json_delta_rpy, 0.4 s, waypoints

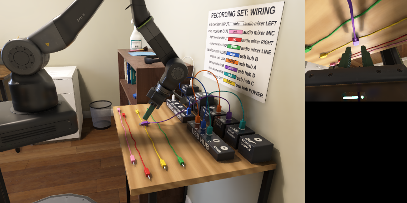R 437 -156 808, -35 37 -86, -72 -69 0, 23. Base. Camera 19 -835 1153, 52 79 -34, 84 -55 0

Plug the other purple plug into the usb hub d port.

{"arm": {"position": {"x": -4.2, "y": 4.2, "z": -23.2}, "rotation": {"roll": 0.4, "pitch": 0.3, "yaw": 0.0}}, "base": {"forward": 0.0, "left": -0.2, "turn_left": 0.0}}
